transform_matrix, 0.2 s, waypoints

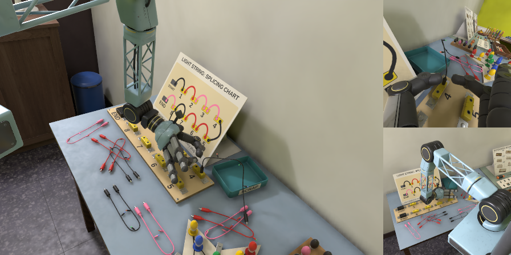R 615 -272 90, -1 -95 -31, -98 -4 17, 18, tips 0 -22 158, 30 118 163, 0 19 160, -30 123 159. Base. Camera -15 -559 751, 70 36 -61, 52 -85 9
matrix: 0.180 -0.984 -0.014 0.615 -0.312 -0.044 -0.949 -0.272 0.933 0.175 -0.314 0.090; gripper: 0.018; thumb: 0.000 -0.022 0.158; index: 0.030 0.118 0.163; middle: 0.000 0.019 0.160; ring: -0.030 0.123 0.159
base: 0.000 0.000 0.000

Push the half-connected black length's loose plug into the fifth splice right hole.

matrix: 0.170 -0.985 -0.019 0.614 -0.417 -0.054 -0.907 -0.260 0.893 0.163 -0.420 0.117; index: 0.030 0.122 0.159; ring: -0.030 0.125 0.156
